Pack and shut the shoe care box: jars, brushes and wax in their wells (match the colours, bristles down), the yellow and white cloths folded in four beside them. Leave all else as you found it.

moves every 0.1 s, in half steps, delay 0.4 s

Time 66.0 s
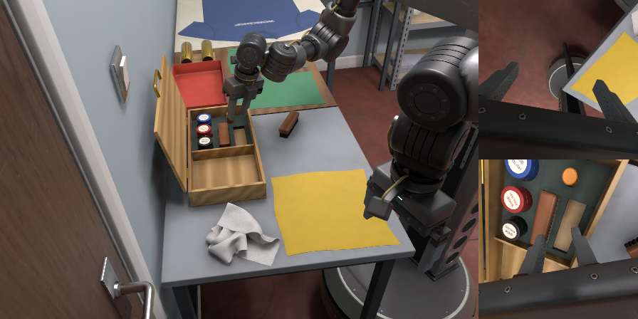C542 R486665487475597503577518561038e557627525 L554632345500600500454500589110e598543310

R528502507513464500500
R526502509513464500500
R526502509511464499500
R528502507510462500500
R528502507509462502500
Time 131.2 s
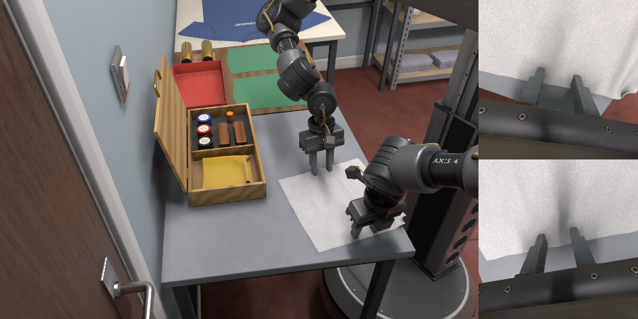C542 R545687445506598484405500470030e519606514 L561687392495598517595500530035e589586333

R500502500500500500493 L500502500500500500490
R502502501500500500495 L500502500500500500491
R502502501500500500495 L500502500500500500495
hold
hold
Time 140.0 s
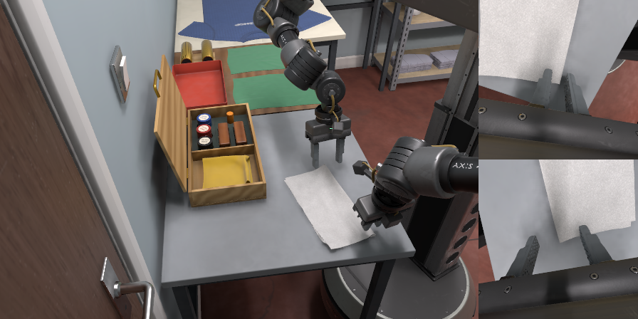C542 R549680446502597476405495470061e518605518 L565680393497596528595494530020e594584327

R496498473483534502500 L485454411497500503500
R496502473484536500500 L485456411497500503500
R496502473486536499500 L484460418497500503500
R493504477488538496500 L488470439
R493504474491538495500 L488480457499500502500
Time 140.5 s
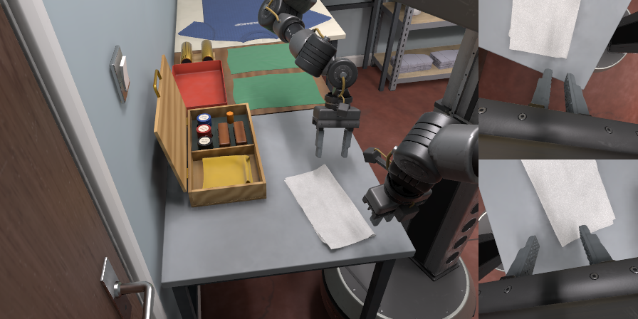C542 R549671442489592461401485493061e521606525 L563663380495596526595497530020e597571317

R493504474492538494500 L494490479
R497504472493536492500
R494504472496536492500 L501500498
R496504471498538490500
R496504473500538490500
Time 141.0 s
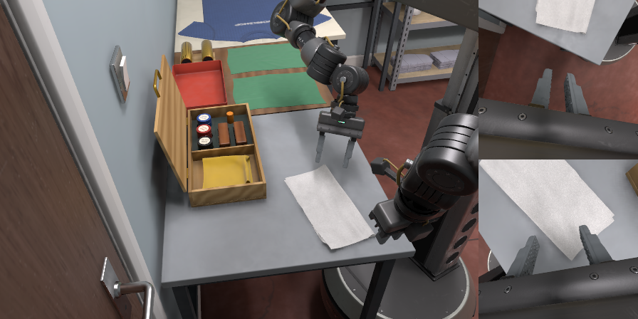C542 R548672435478588458404489526061e530612529 L560655363492597525595500530020e605561309

R496504473500538490500
R495504475502536488500
R495504475503536487500
R496504476506536487500
R497504475507536488500
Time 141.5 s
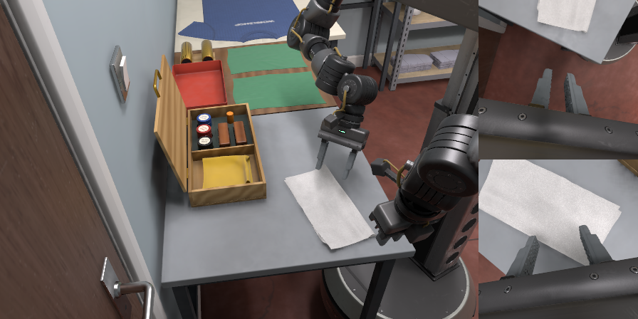C542 R547674429473590465418498557061e542621523 L560655363492597525595500530020e606561309

R496504476509534486500
R496504476509534486500
R496504476510536488500
R498504477509536489500
R498504477508534493500
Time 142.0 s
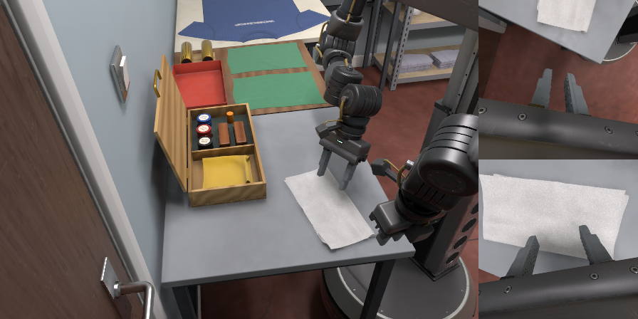C542 R546675422474594477440503580061e560629513 L560655363492597525595500530020e606561309

R498502480507528498500
R497500487503518500500
hold
hold
hold
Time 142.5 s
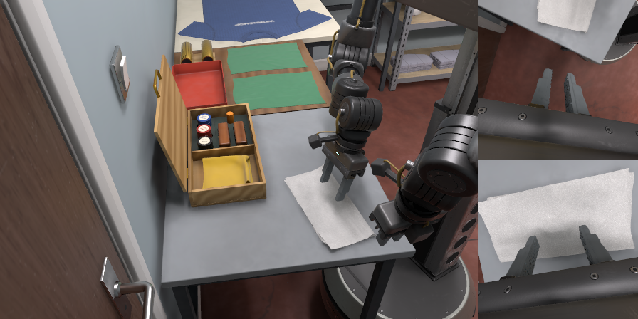C542 R545676416479597492467501594061e567631498 L560655363492597525595500530020e606561309

hold
R496518499
R493536497502498501500
R491544498
R491540498
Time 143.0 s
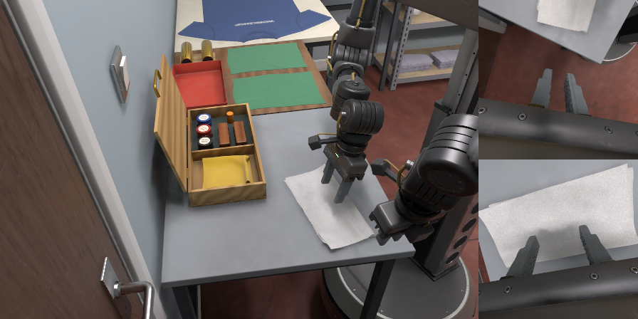C542 R545676415479597493472500596061e566630495 L560655363492597525595500530020e606561309

R493532499
R496524499
R498514499
hold
hold
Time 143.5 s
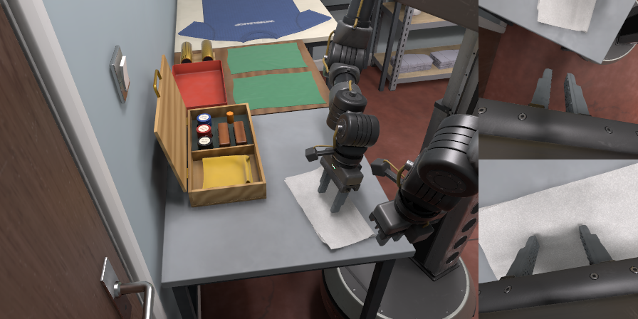C542 R543685415478597494471499596061e563630495 L560655363492597525595500530020e606561309

hold
R500504500500500500490
R500504500500500500490
R502504501500500500490
hold
R499504502502500501490
R499504502503500500490
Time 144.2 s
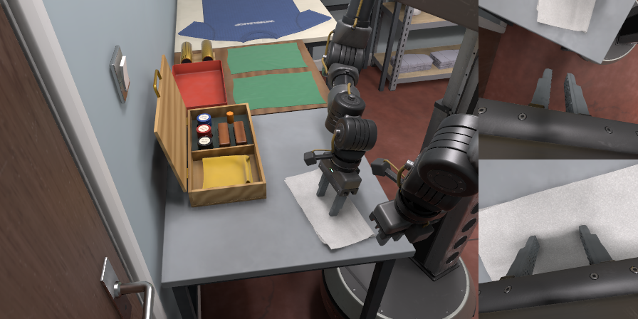C542 R542687414478597493471500596061e562629495 L560655363492597525595500530020e606561309

R500504503501500498490
R500504503500500500490
R500504503500500500490
R500504503500500500490
R502504501500500500490
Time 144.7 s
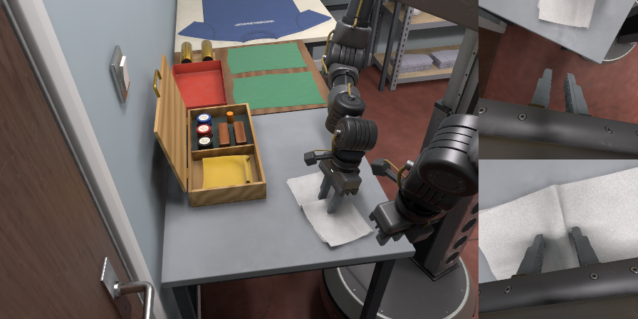C542 R542687414478597494471500596036e562629495 L560655363492597525595500530020e606561309

R502504501502500501490
R500504500503500500492
R499504502501500498494
R500504503500500500495
hold
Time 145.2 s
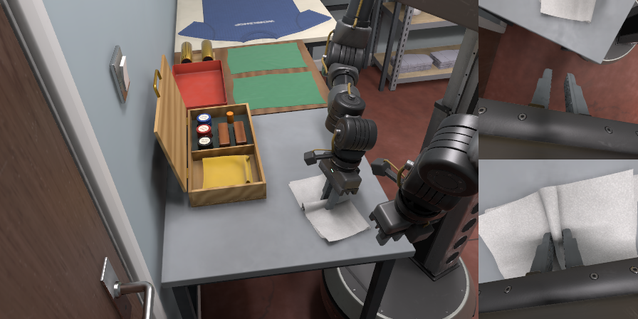C542 R543687414478597493471500596012e562629495 L560655363492597525595500530020e606561309

hold
hold
R499504502501500498490
hold
R499490502500500503500
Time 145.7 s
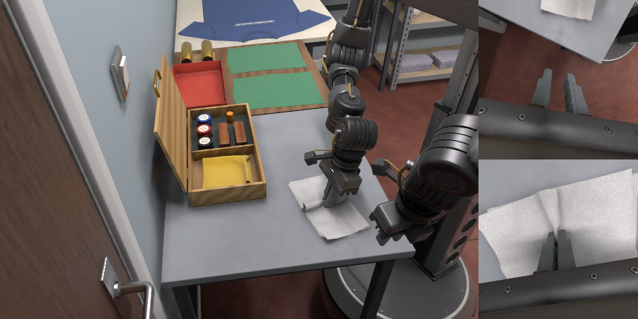C542 R543687414478597493471500596004e562629495 L560655363492597525595500530020e606561309

R497466500497500507500
R494436498495500509500
R491414498495500509500
R486404499498502509500
R477400497498504512500e491496482
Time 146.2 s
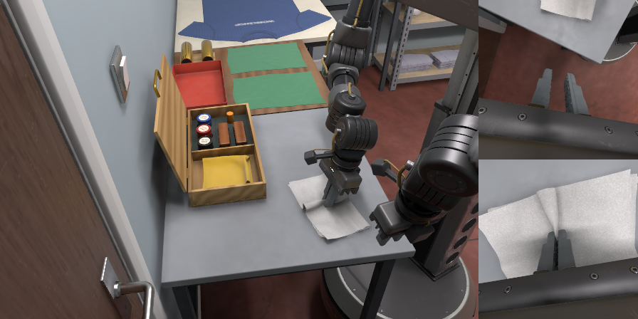C542 R542686415477597493471500596003e562629495 L560655363492597525595500530020e606561309

R464402494496508512500e486494479
R447402493491512511500e477492481
R435408494487516510500e473488483
R425410494484516510500e467486484
R415422493485516509500
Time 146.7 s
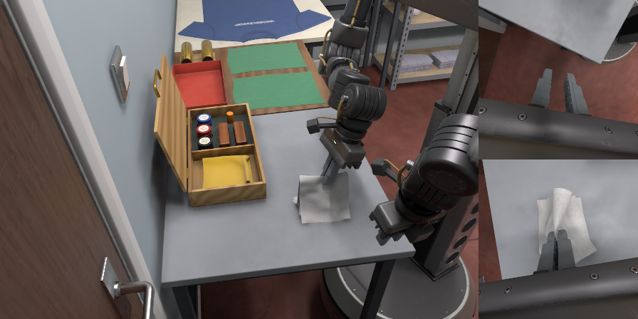C542 R539663414468594490473501596003e560629495 L560655363492597525595500530020e606561309

R403436493492514509500
R394460491501512508500
R387484493511510509500
R387502493515506507500
R386512495516504505500
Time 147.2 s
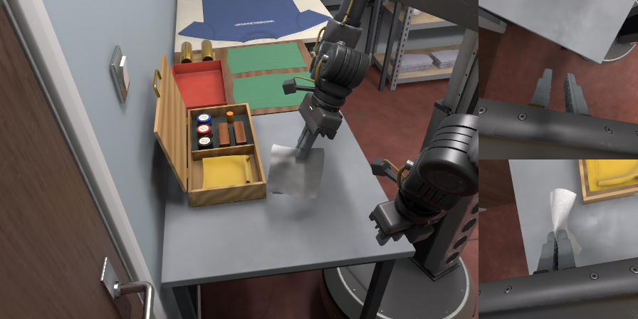C542 R520641412460590484485511598003e553626490 L560655363492597525595500530020e606561309

R398528502513502500500
R424548518509500495500
R451560538506500489500
R473560555503500487500
R489550568501500486500
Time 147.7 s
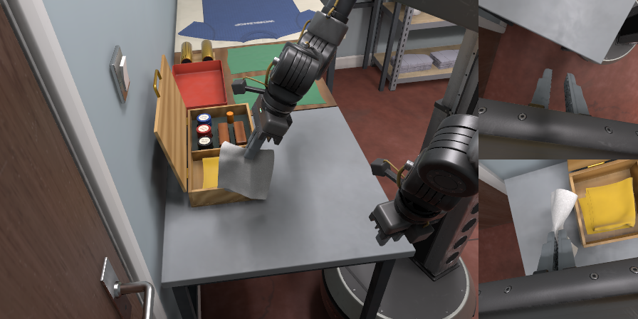C542 R492639410454589496491500600003e539618483 L560655363492597525595500530020e606561309

R494540575501500486500
R493532572500500487500
R492534571500502487500
R491536565500502490500
R491538562
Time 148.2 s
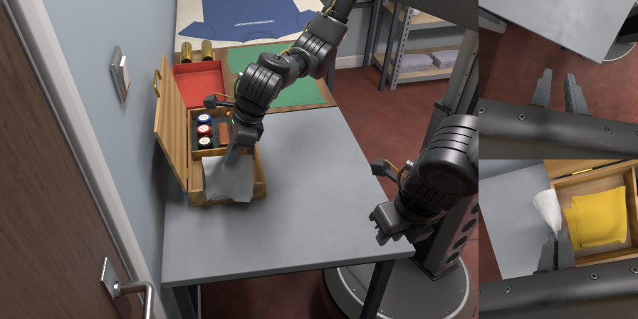C542 R482653422464593499490497599003e540619486 L560655363492597525595500530020e606561309

R490540556501500496500
R491542552
R495544545
R495544537501500498500
R498544532
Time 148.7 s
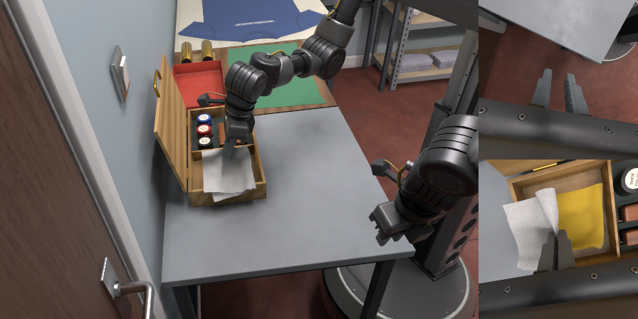C542 R480662439472596499491498600003e547624493 L560655363492597525595500530020e606561309

R497546529
R495542525499502494500
R497538523497502485500
R499526514495500483500
hold
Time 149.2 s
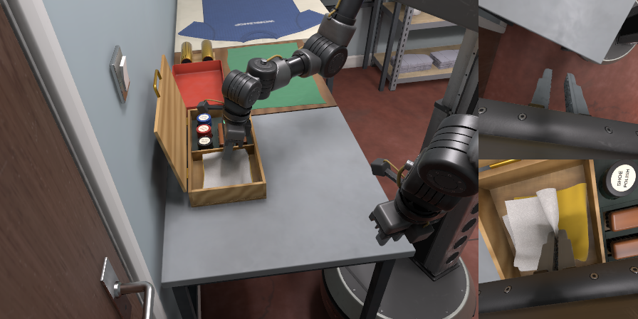C542 R478673449474597500490498599003e550626499 L560655363492597525595500530020e606561309

hold
hold
hold
hold
R500500500501500498517
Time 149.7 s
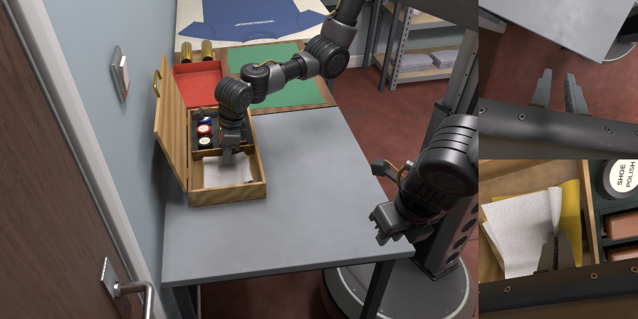C542 R478680453483598498490500600003e551626497 L560655363492597525595500530020e606561309

hold
R500500500500500500500
hold
R500498503
R499490514503500503500
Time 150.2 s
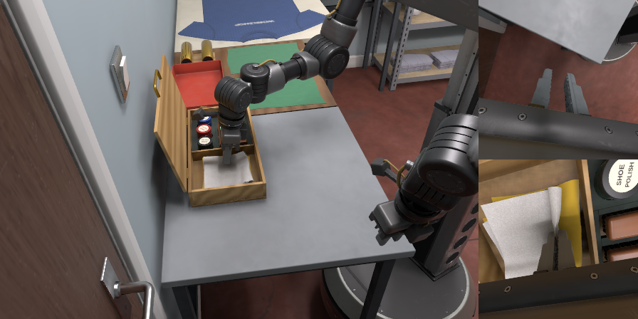C542 R477680453483599498490500600007e551626497 L560655363492597525595500530020e606561309

R498482524506500505500
R498472524513500513500
R502466517516500518500
R505458509515500517500
R505452504510500510500
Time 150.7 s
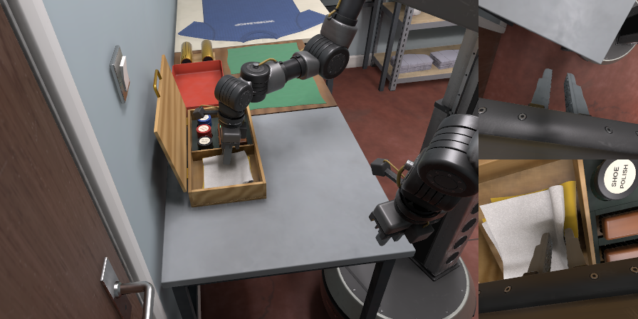C542 R477679455482598500490499600020e551626498 L560655363492597525595500530020e606561309

R503450500
R504454498
R504470498
hold
hold
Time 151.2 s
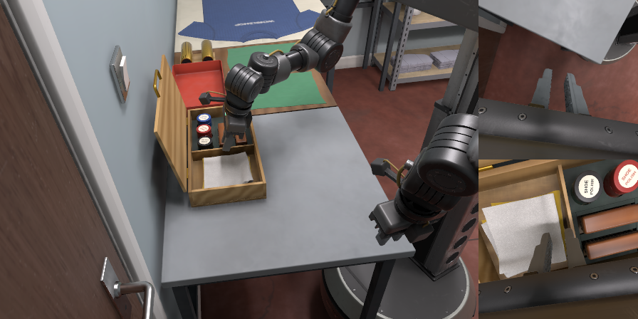C542 R478669458470595510491487599020e549626507 L560655363492597525595500530020e606561309

hold
R495486503507492511503
R491472505515484520500
R485462509518476522500
R485458509518474519500
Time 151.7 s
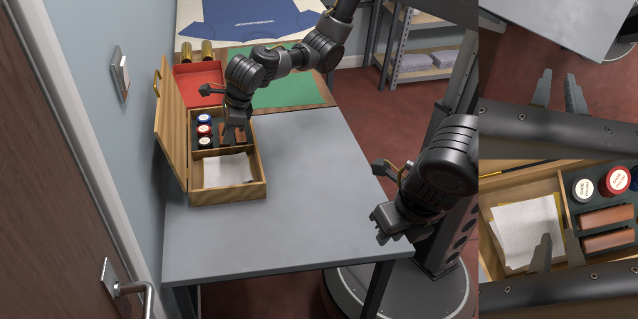C542 R478664458470595510491487599020e549626505 L560655363492597525595500530020e606561309

R482452509516472521500
R484452507518472519500e468480533
R482452509519472518500e470480527
R481450508519472515500
R481448508519470515500
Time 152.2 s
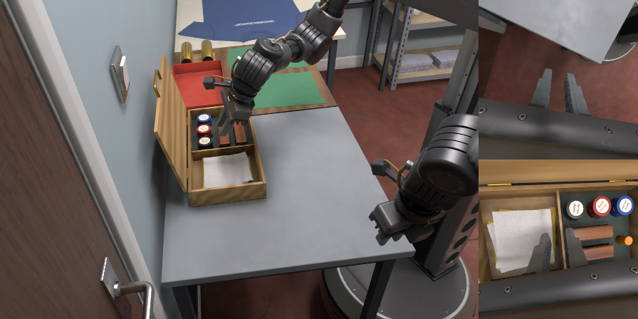C542 R475655459453587515478472594023e542623514 L560655363492597525595500530020e606561309

R481446508520470514500
R480444509520470511500
R481444508520470511500
R481442508517468511500
R479440506515468510500
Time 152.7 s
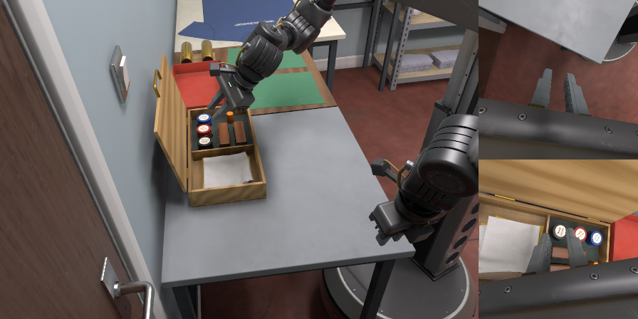C542 R471642461437576514461453579023e534617521 L560655363492597525595500530020e606561309

R478438508511466509500
R478436508510464510500
R479436506508464512500
R479436504508464512500
R478438505511466512500
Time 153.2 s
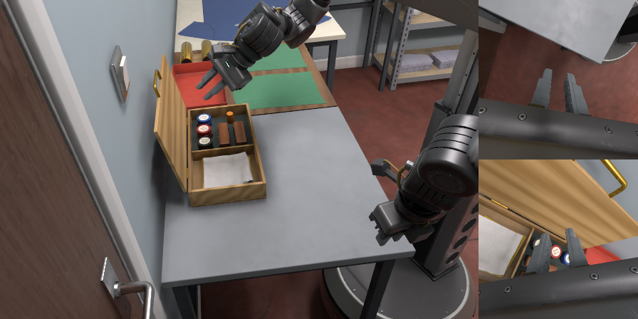C542 R466628463427568506447438558023e531615526 L560655363492597525595500530020e606561309

R478444505517470514500
R473452504521472515500
R466462504524472512500
R459482503526478503500
R456500500530484498500
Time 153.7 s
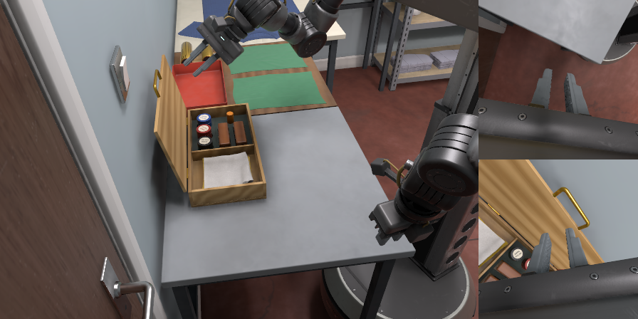C542 R460612465422562488438429534023e539620521 L560655363492597525595500530020e606561309

R454514499532490492500
R462524500531496487500
R478516498519498490500
R493506499508500496500
hold
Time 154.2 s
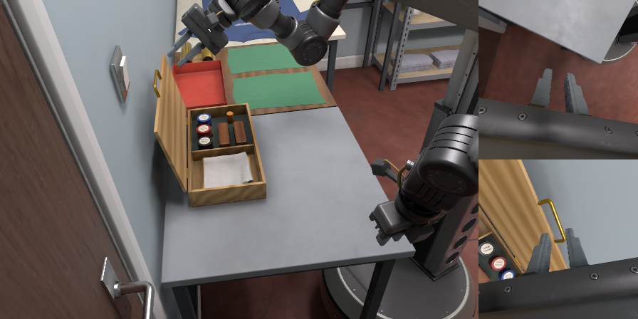C542 R450606465422561486438422503023e538621509 L560655363492597525595500530020e606561309

hold
hold
R487512500
R474524497
R466530498
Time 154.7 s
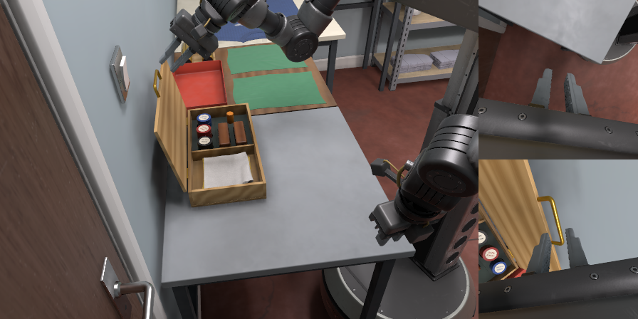C542 R446609465426567493434425494023e531617508 L560655363492597525595500530020e606561309

R466530498498498499500
R468530498
R473526496
R483516499
hold
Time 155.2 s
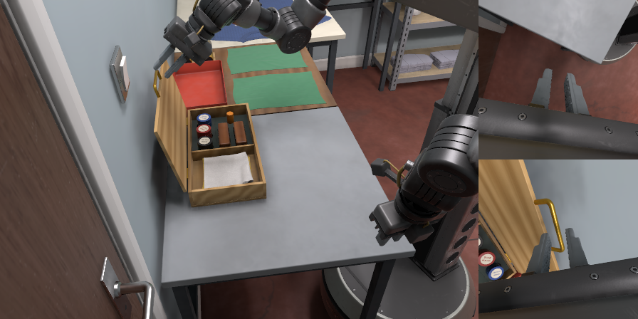C542 R441614464426567493434425494023e527613515 L560655363492597525595500530020e606561309

hold
hold
hold
hold
R500500500500500500477
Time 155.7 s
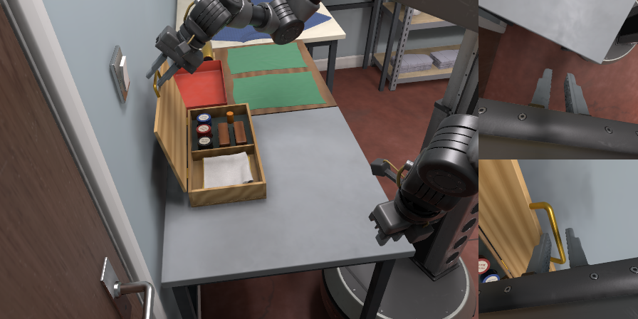C542 R436618464426567492433426494023e523609521 L560655363492597525595500530020e606561309

hold
hold
hold
hold
hold
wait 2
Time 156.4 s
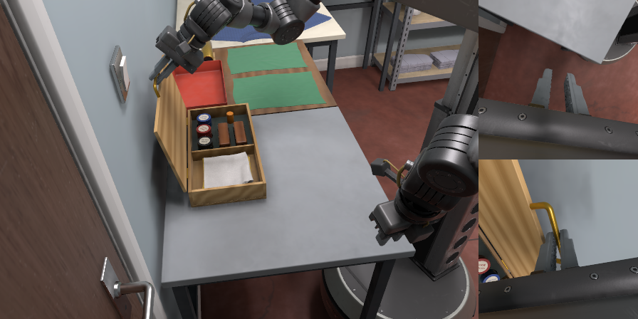C542 R437618464426567492433426494008e523609521 L560655363492597525595500530020e606561309

R517498501
R546494504502500501500
R575494506
R592500508
R599508508500498500500
R599516508
R597526507502500501500
R595534507502500501500
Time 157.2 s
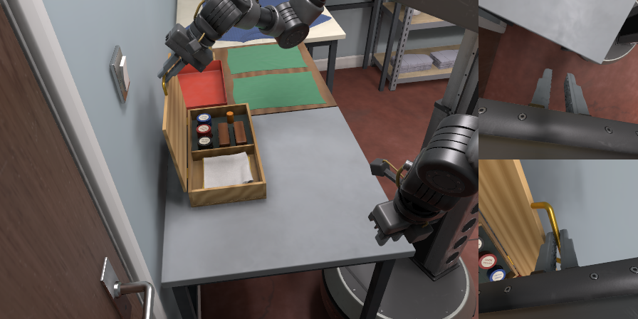C542 R444617465425566492434425494008e528613521 L560655363493597525595500530020e606561309

R590544506e520490570
R587552507500498500500e505480566
R584560504e482468563
R577566503500498500500e472466544
R572574504e470474522
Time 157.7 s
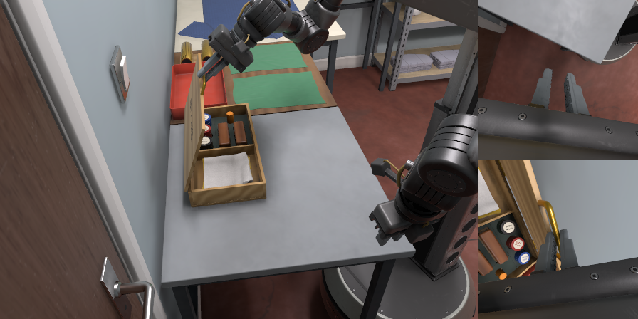C542 R469621467424565492436424494008e542620529 L560655363492597525595500530020e606561309

R566580502e465476505
R558584501501500498500e449470490
R550588499500500500500e435462475
R542592498e433466459
R535592498e440474444
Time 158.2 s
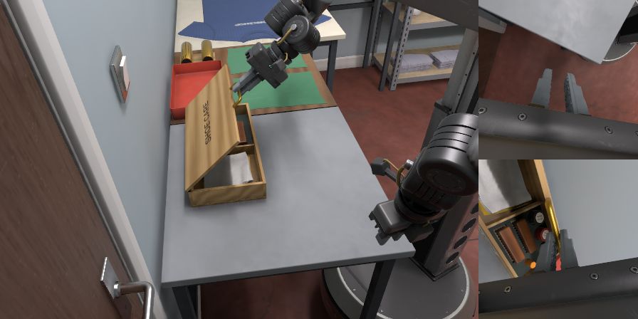C542 R489636470423563492437422494008e537612543 L560655363492597525595500530020e606561309

R523576498500498500500e451478440
R515560497e460482444
R508546496e468484451
R505538497e473484455
R504536495500500500500e474484453
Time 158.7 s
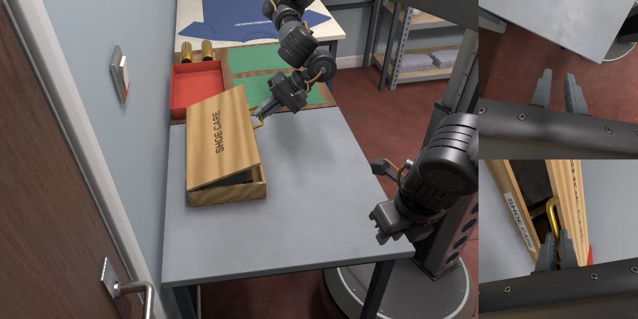C542 R502658471422562492438422494008e523605536 L560655363492597524595500530020e606561309

R504536495e473484450
R503528497
R501512496
hold
R501500496497500500500
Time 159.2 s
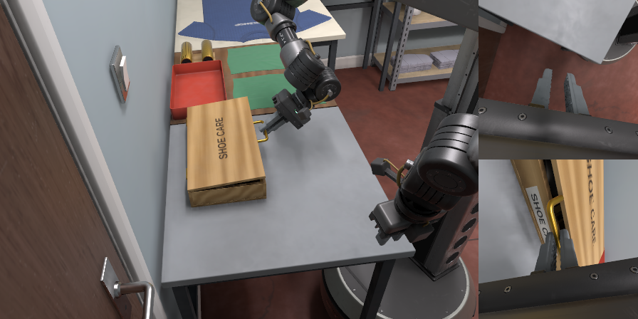C542 R504670471422562492438421493008e515601523 L560655363492597525595500530020e606561309

hold
hold
R501498496498500499516
hold
hold
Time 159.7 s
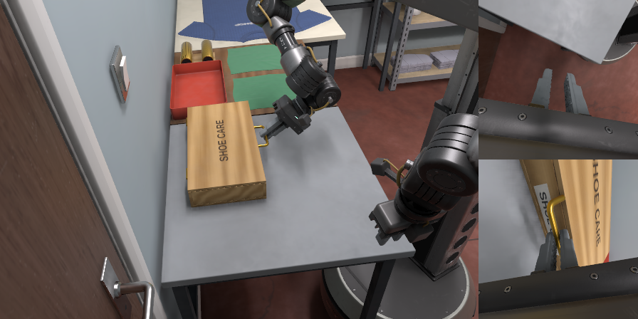C542 R505674471422562492438421493008e513599518 L560655363492597525595500530020e606561309

hold
R500500500
hold
R502498501
R520484501498500499500
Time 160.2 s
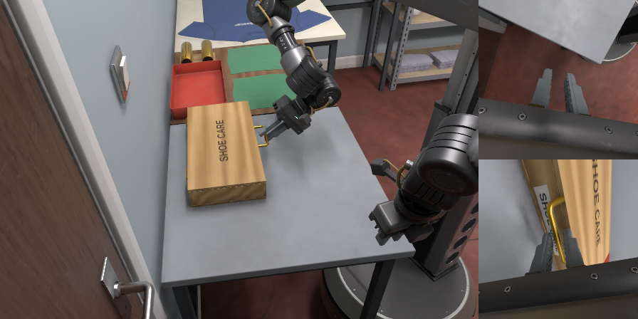C542 R505674471422562492438422494024e513599518 L560655363492597525595500530020e606561309

R540468504498500496500
R553448507496500492500
R553430507495500491500
R551416508493500489500
R545412505495500491500
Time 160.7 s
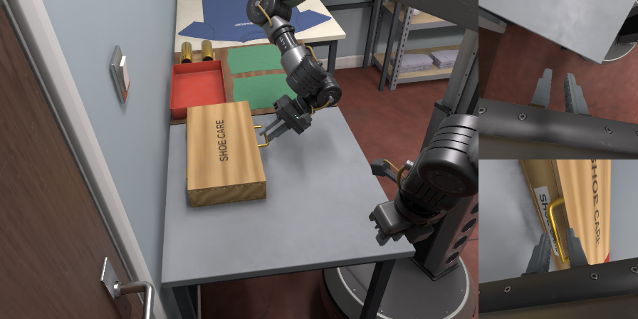C542 R506672470422562491438422494024e514600520 L560655363492597525595500530020e606561309

R536424503496500492500
R526442503497498495500
R514468501
hold
hold
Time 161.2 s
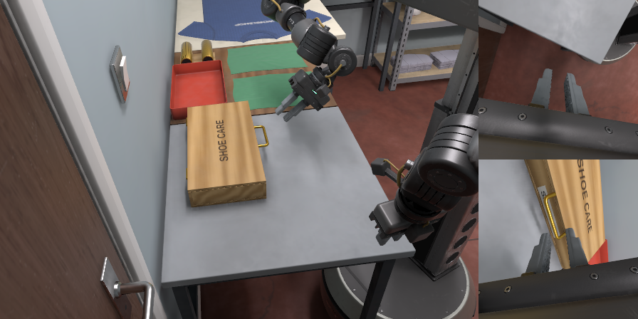C542 R519655472428569489431428497024e525604541 L560655363492597525595500530020e606561309

hold
R500498500500500500540 L500500500500500500540
R500498500500500500540 L500498500500500500540
R500500500500500500540 L500498500500500500540
R500500500500500500540 L500500500500500500540
